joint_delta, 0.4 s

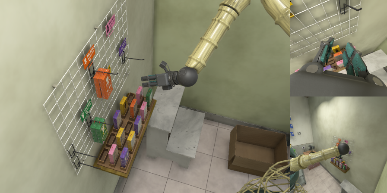R joints 124 51 34 119 32 64 -34, 801 -390 314, 74 -35 -57, -63 -65 -42, 38. Torso joints 782. Base. Camera 740 497 1301, 5 -62 -78, -100 -8 0

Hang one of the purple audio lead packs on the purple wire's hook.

R440449576427742464573500 B500500500
